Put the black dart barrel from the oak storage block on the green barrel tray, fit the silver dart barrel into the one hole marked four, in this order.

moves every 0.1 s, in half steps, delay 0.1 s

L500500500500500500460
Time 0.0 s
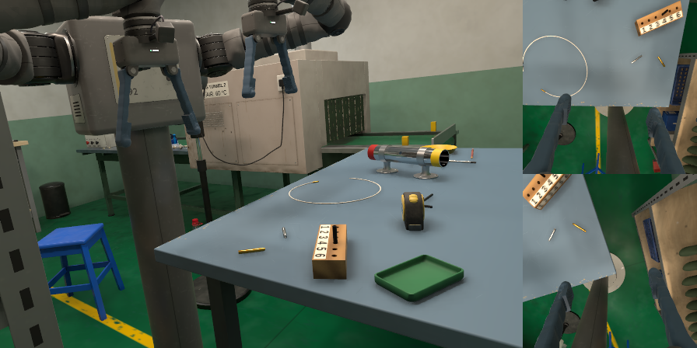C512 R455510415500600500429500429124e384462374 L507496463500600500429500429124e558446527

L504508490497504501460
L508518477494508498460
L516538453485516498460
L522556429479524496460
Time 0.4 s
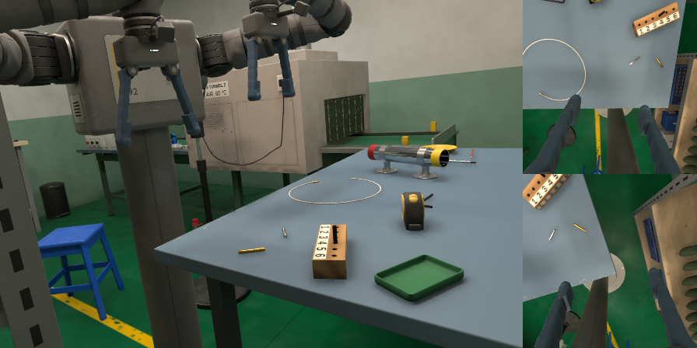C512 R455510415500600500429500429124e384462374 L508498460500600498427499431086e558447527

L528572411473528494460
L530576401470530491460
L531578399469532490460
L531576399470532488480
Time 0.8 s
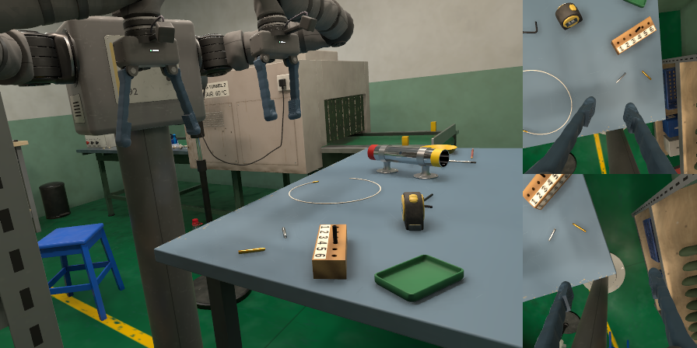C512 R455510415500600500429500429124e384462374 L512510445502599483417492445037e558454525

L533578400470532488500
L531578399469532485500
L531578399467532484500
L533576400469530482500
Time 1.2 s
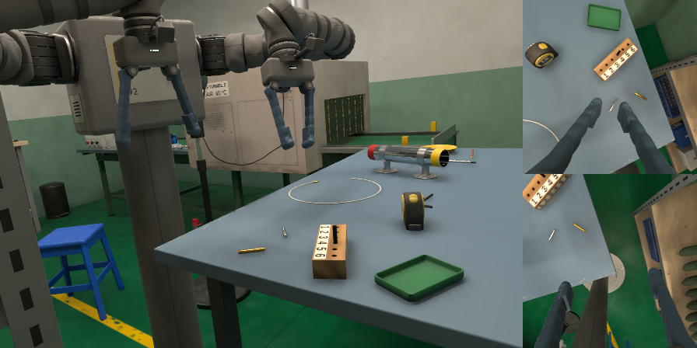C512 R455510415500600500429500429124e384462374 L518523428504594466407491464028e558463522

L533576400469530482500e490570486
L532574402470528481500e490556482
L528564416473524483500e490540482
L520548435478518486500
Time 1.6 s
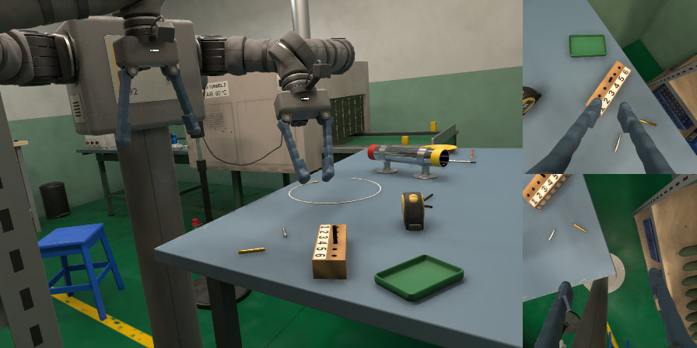C512 R455510415500600500429500429124e384462374 L523537411506587450402496482028e557474519

L513530461487512491500
hold
L503504492497502498500
hold
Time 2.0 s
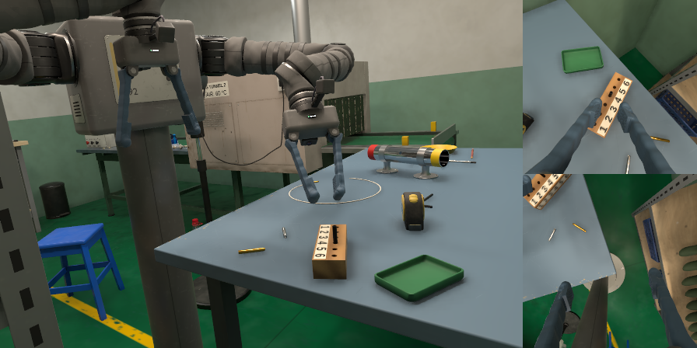C512 R455510415500600500429500429124e384462374 L525542404506582444401500489028e555477517

hold
L500502500
L500508496
L501520487e495496485
L503538473e492498471
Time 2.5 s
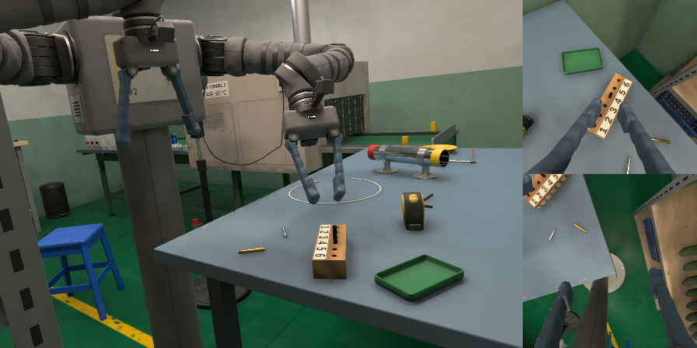C512 R455510415500600500429500429124e384462374 L525542404506582443401500489028e555478516

L502550463
L503554462
L503550466
L503536476
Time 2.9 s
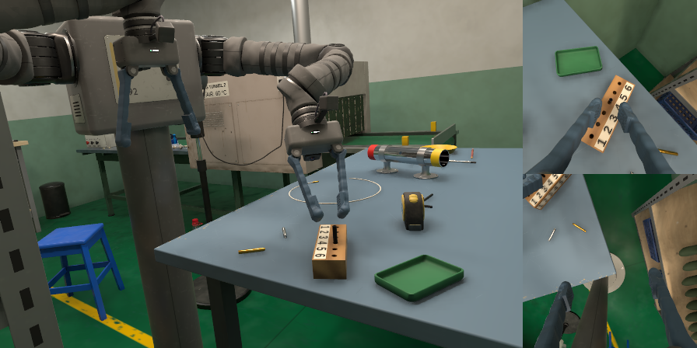C512 R455510415500600500429500429124e384462374 L525550398506582443401500489028e553479511

L502524485
L501510491
hold
hold
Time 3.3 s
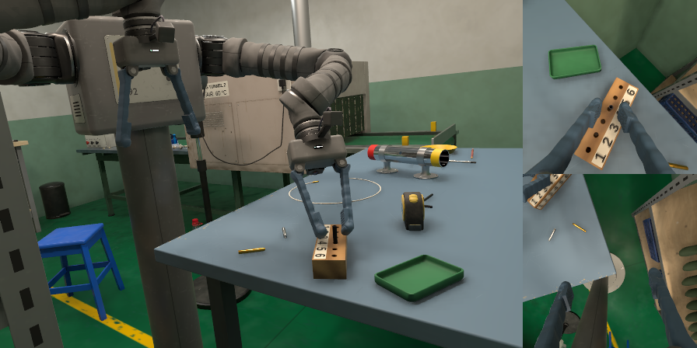C512 R455510415500600500429500429124e384462374 L526555395506582443401500489028e552482508

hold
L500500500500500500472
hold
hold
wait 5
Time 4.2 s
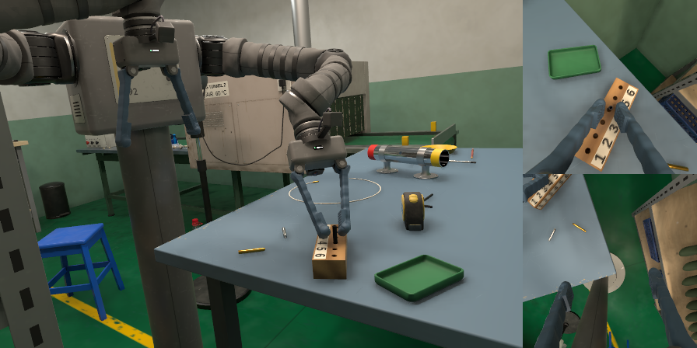C512 R455510415500600500429500429124e384462374 L526555395506582443401500489006e551482508

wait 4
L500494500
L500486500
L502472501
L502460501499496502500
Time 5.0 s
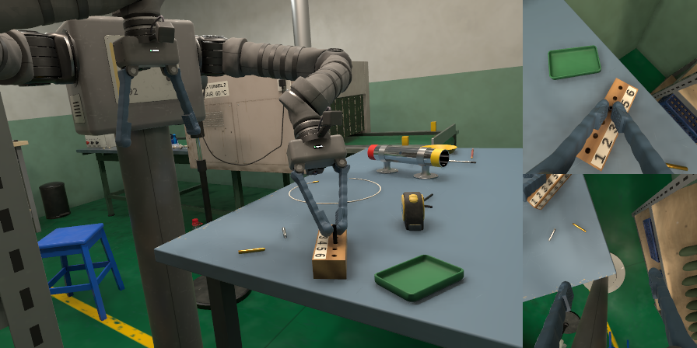C512 R455510415500600500429500429124e384462374 L526554395506582443401500489006e552482508

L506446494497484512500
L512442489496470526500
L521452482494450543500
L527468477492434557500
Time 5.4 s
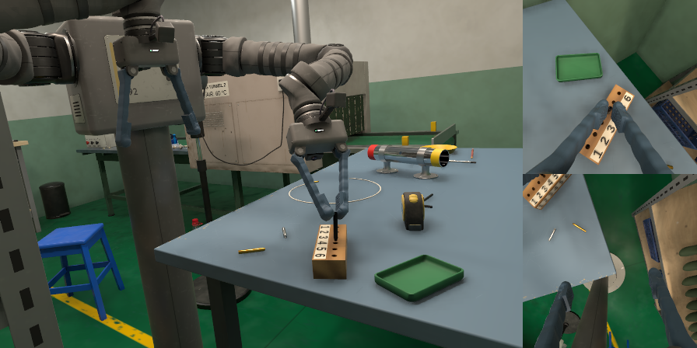C512 R455510415500600500429500429124e384462374 L527546394506582442402494481006e553479508

L532486473491422566500
L533496471494420569500
L533498471494420569500
L533500471495420571500
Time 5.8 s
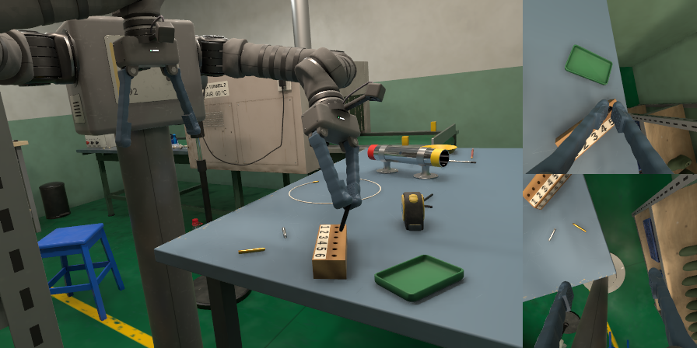C512 R455510415500600500429500429124e384462374 L532542390501581441428460444006e552484509

L533500471495420571500
L533500471497420572500
L533498471497422572500
L532500473500422571500
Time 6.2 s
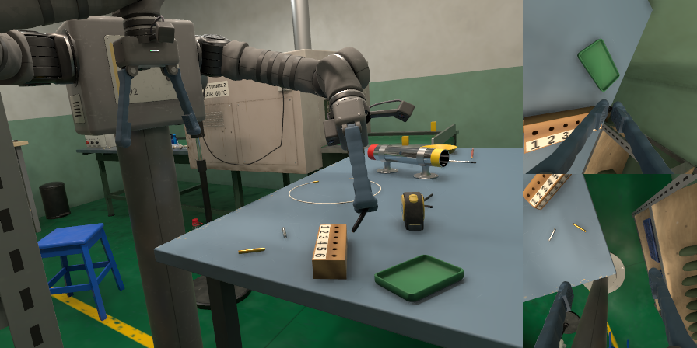C512 R455510415500600500429500429124e384462374 L537542384496579439484439422006e549491508

L533502474502422572500
L533506471503422573500e473538478
L533522471505424574500
L533538471505424574500
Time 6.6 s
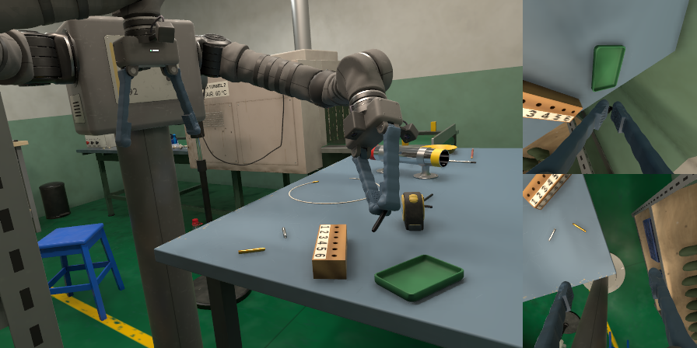C512 R455510415500600500429500429124e384462374 L543542380491577437546447429006e545496504

L532552473508426574500
L531556474507428571500
L526548478507442556500
L517534485505458541500
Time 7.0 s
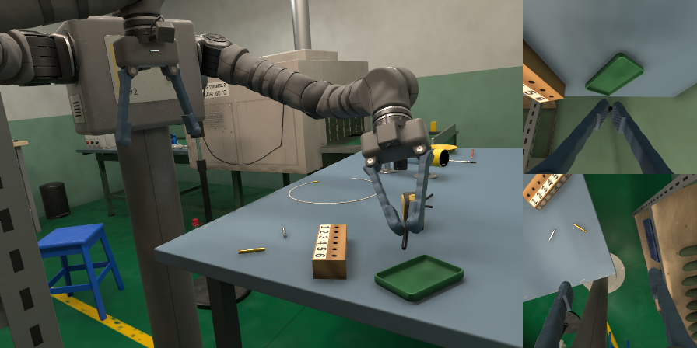C512 R455510415500600500429500429124e384462374 L548550375485574435589481458006e539503499

L510518492502476523500
hold
L501502498501496503500
hold
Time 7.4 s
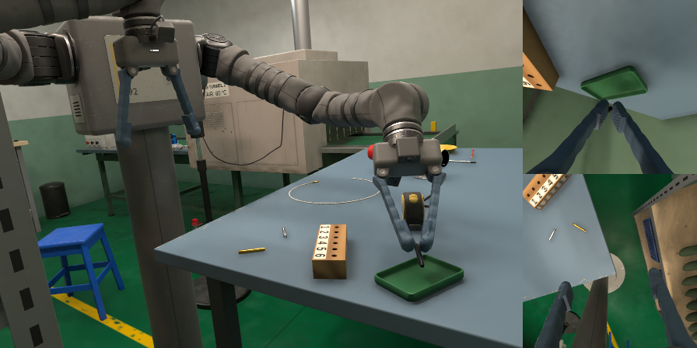C512 R455510415500600500429500429124e384462374 L551554373484573433597500476006e536505496

hold
L498514499
L498528499
L497542498
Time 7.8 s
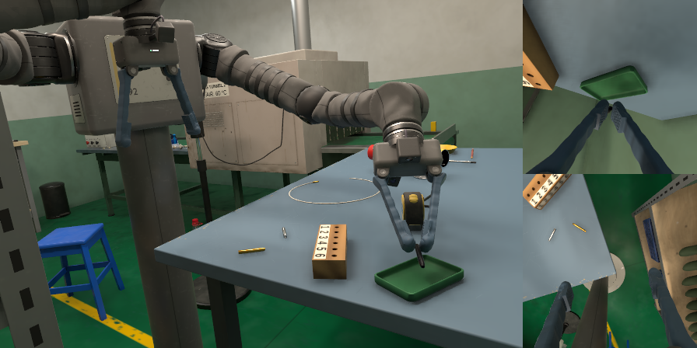C512 R455510415500600500429500429124e384462374 L551555373484573434597500477006e536505495

L499542497
L499532497
L501522498
hold
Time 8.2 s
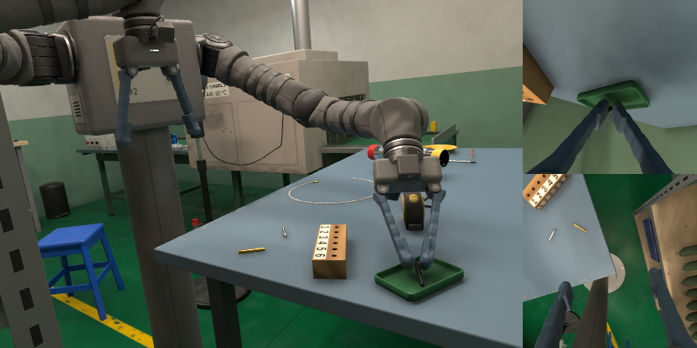C512 R455510415500600500429500429124e384462374 L550561372484573434597500476006e533507494

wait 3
L499500502500500500510
L500500500500500500509
hold
L500500500
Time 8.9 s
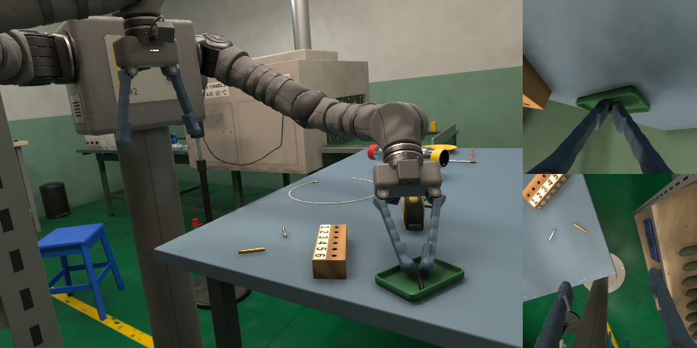C512 R455510415500600500429500429124e384462374 L550563372484573434597500477006e533508494

hold
hold
hold
hold
L501486503
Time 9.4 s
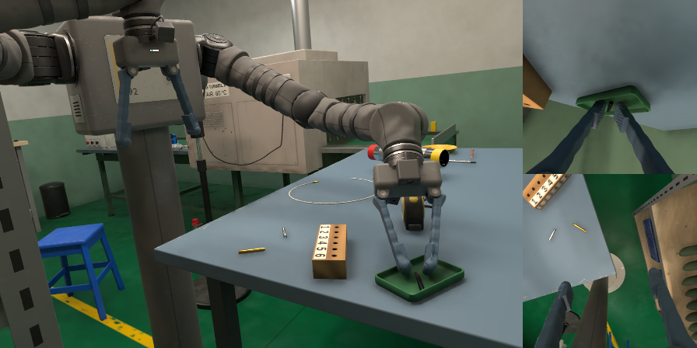C512 R455510415500600500429500429124e384462374 L550563372484573434597500477015e533508494

L501470506
L502446508
L500428514501502498500
L485414531505512492500e537472531
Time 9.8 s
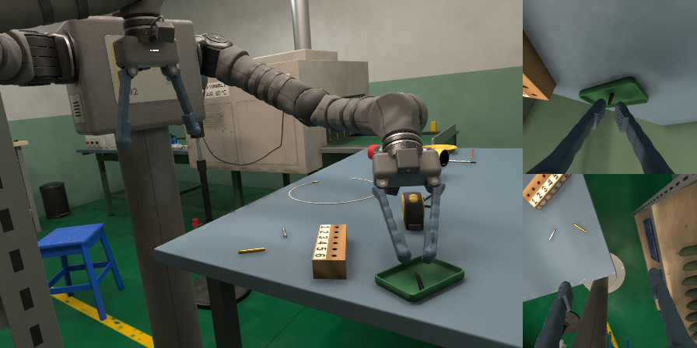C512 R455510415500600500429500429124e384462374 L550557373484573433597500477015e535506496

L465412551512522481500
L439430577521538471500
L419452598527552465500
L409478610531562463500
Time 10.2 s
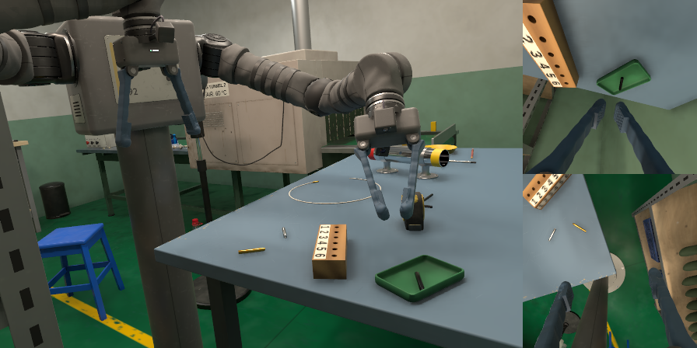C512 R455510415500600500429500429124e384462374 L544543383485579441592490463015e542501502

L404496614533566464500
L403504616533570467500
L403508616535572470500
L404514617535572475500e514452497
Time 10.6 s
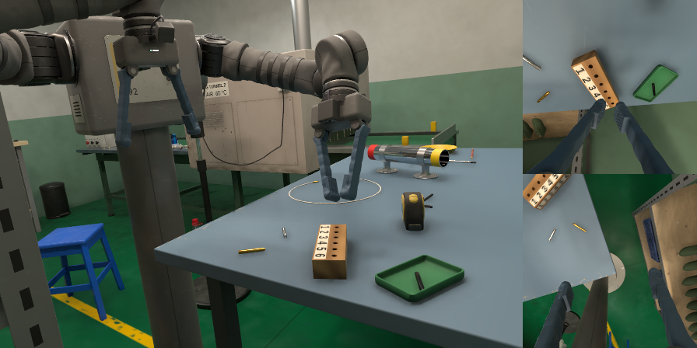C512 R455510415500600500429500429124e384463374 L528541402486591462568481429015e549491509

L405522615536572480500e508460488
L407536612536572485500e501472484
L417546601533568490500
L436546575525550494500
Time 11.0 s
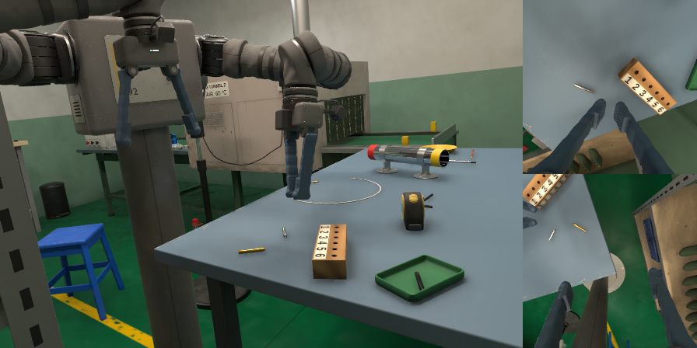C512 R455510415500600500429500429124e384462374 L512546422487598487530491405015e551484508

L460536548517532496500
L481520523
hold
L499502502502502501500
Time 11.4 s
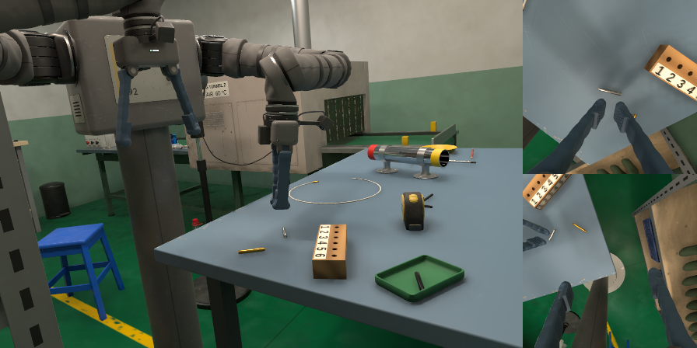C512 R455510415500600500429500429124e384462374 L505551430488599498512499401015e550483506

L500500500
hold
L500500500500500500540
L500506500500500500540
L498514499500500500540
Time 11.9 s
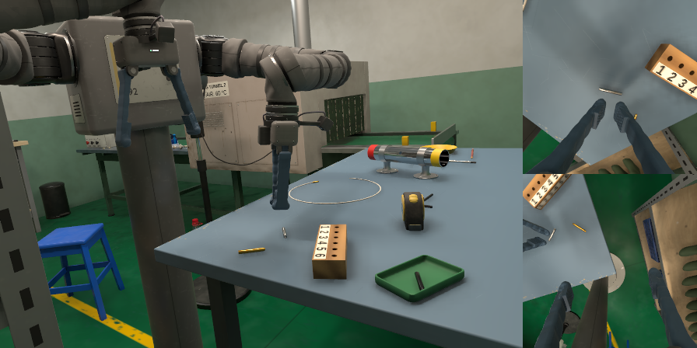C512 R455510415500600500429500429124e384462374 L505551430488599499511500401015e550483505

L497526501500500500540
L497536501500500500540
L497542501500500500521
L499544502
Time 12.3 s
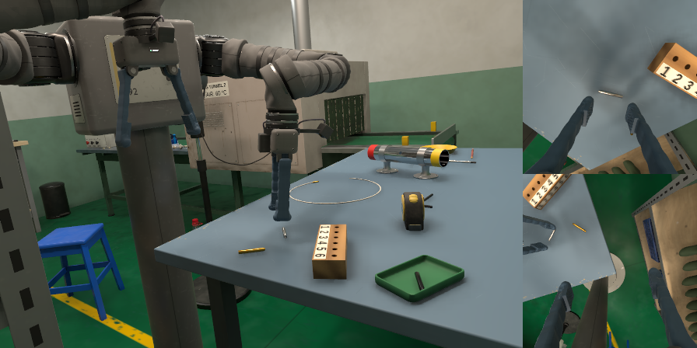C512 R455510415500600500429500429124e384462374 L504556430488599499511500401055e550485505

L500544500
L500542500
L498532499
L498522499
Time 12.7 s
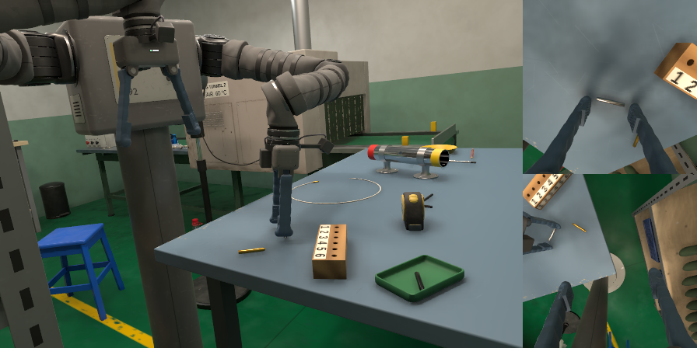C512 R455510415500600500429500429124e384462374 L504563430488599499511500401062e549489505

L500512500
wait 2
L500504500500500500490
L500504500500500500490
L500504500500500500490
hold
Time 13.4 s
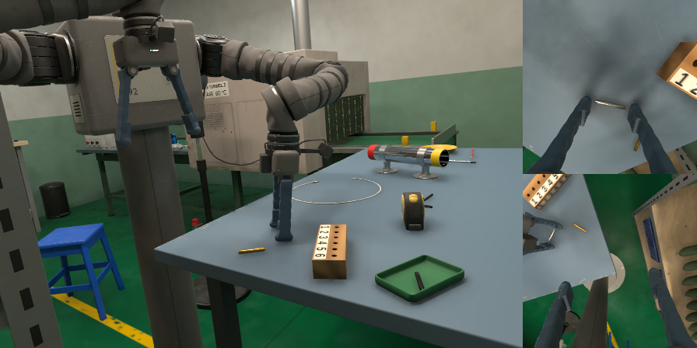C512 R455510415500600500429500429124e384462374 L504565430488599499511500401062e548490505

L500504500500500500490
hold
hold
hold
hold
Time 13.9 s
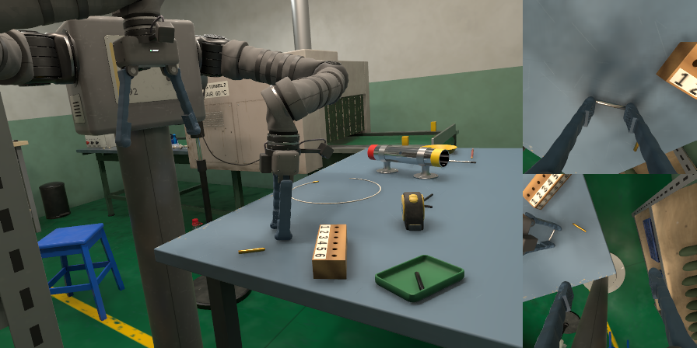C512 R455510415500600500429500429124e384462374 L504565430488599499511500401049e548490505

hold
R515504495508508495460 L500492500
R533508490517518492460 L500476500497502501500
R556516483530532486460 L504444493491506504500
R572518480540540483500 L508418484481512507500e519476529
R584522475546546480460 L515408472470520514500
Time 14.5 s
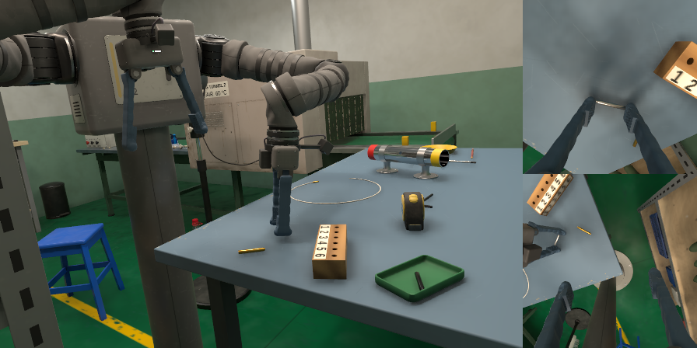C512 R460511414504600509423509437119e384467374 L504561430488599497510498401049e549488506

R588522473551548483460 L519412462459526516500
R589522471555548485460 L523426456452528517500
R589522471555548488460e515590524 L522436455447528516500
R587522472558546492460e525586528 L522442455444528514500
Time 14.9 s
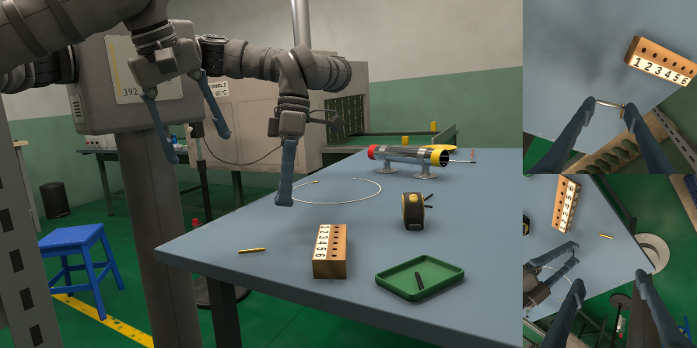C512 R475515409520592534411531466079e383482376 L507546424478595478497477403049e553486515

R588522473558542494461e535580531 L523444456443526511500
R588520473560540498500 L523444456442524508500
R589520471562538499500 L523446456442524506500
R589520471563536502500 L523446456440522505500
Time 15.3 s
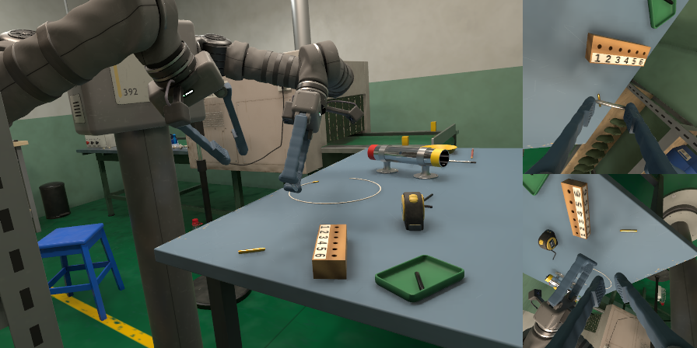C512 R490519404534575557408539503016e389495381 L511536416466582454485447417049e554490527

R588518470566532504500 L522446457440520502500
R587518472565528506500 L523446460442516501500
R584518473564524508500 L521450463446514499500
R571514479552518507500 L517460470458510499500
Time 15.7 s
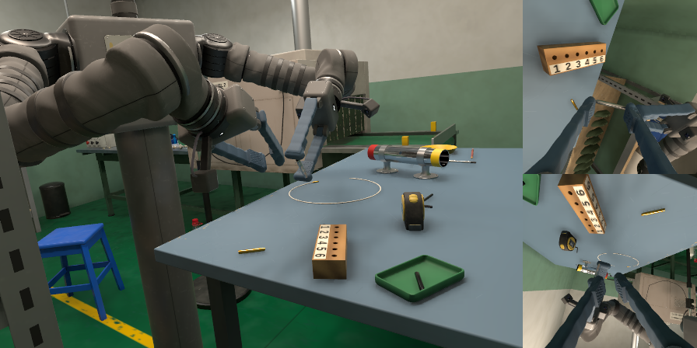C512 R505522399545550574411529535016e401502387 L515527408457561433477421443049e553496534

R552508486539512506500 L511474479471506501500
R529504492522508502500 L508486488483502501500
R514500497
L500498500
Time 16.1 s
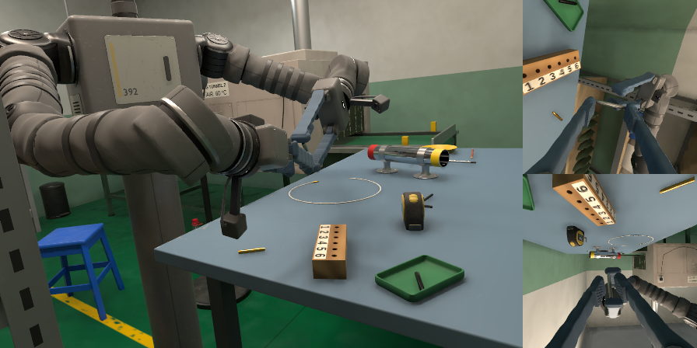C512 R515524396550531581413514548016e414500392 L517521404454546425475411461049e551501536

hold
hold
R502498504
R505494510
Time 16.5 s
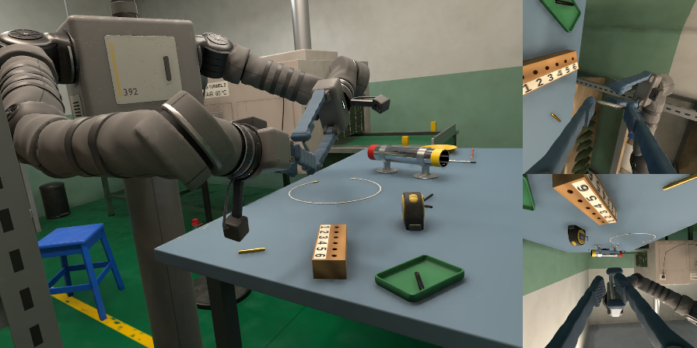C512 R515524396551530581414514549016e415501392 L517521404454545424475411462049e551501537

R510488521
R513484527
R515482529
R512484526
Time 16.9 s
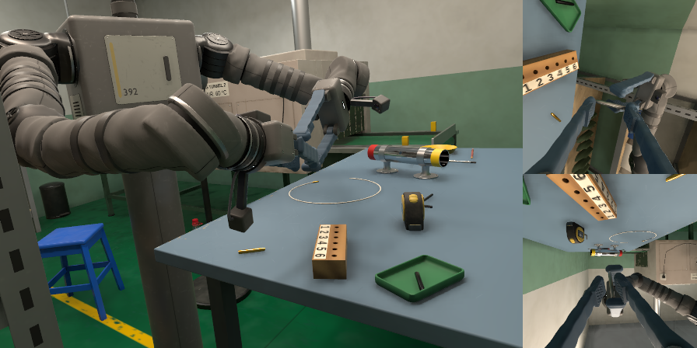C512 R517522399551530581414514549016e414502393 L517521404454545424475411462049e551501537

R509488520
R506492513
hold
hold
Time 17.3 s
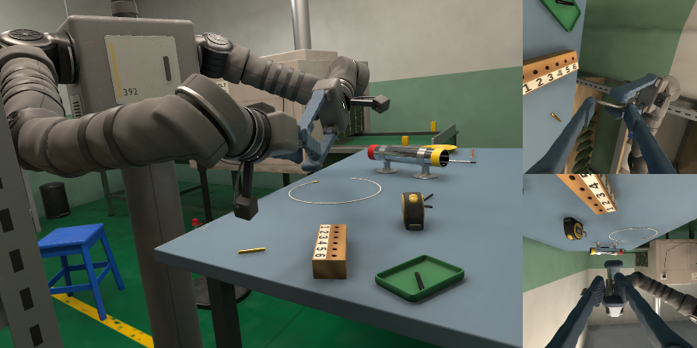C512 R519520402551530581414514549016e414503393 L517521404454545424475411462049e551501537

hold
hold
R500500500500500500484
hold
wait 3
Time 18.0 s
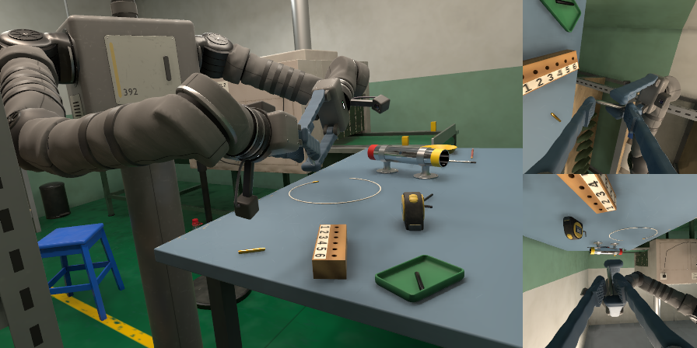C512 R519520403551530581414514549006e414503393 L517521404454545424475411462049e551501537

hold
hold
hold
L500500500500500500521
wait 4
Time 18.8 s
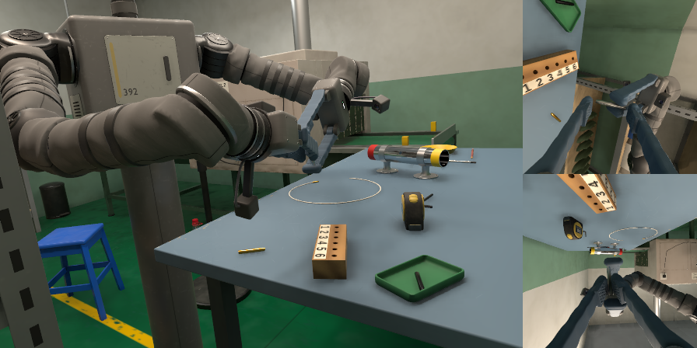C512 R519520403551530581414514549006e414503393 L517521404454545424475411462068e551501537

hold
L504496505
L509490515
R504510498497500505500 L519478533
R507526493491502511500 L531462553
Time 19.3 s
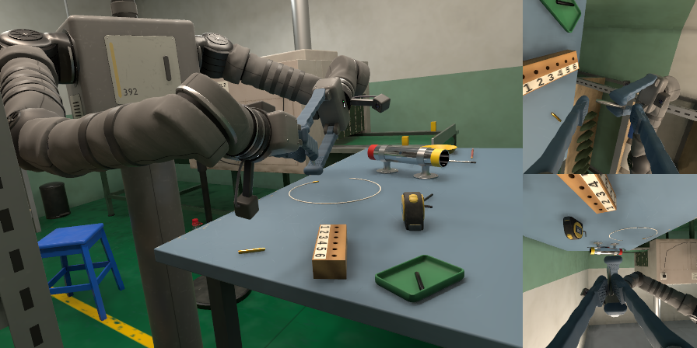C512 R519520402551530581414514549006e414503393 L518521405454545424475411462070e551501538

R516548486482506521500 L539442565
R521572478472510532500 L541426569
R527588472465512537500e537474509 L535426560
R527600469463514540500 L528440546
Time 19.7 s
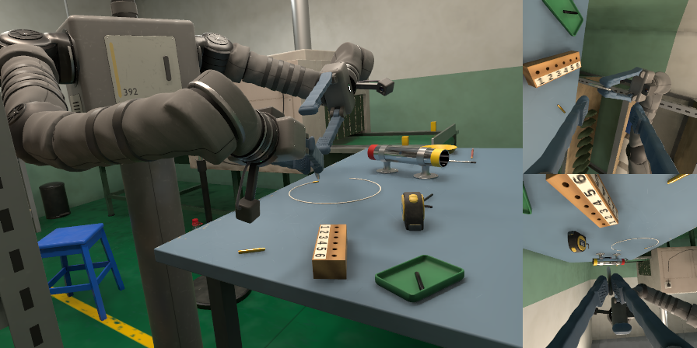C512 R521527401549542576414509550006e417500393 L524512415454545424475411462070e554495547

R525596471465514537500 L517460530
R519586474470512528500
R514566483478508519500
R505544492
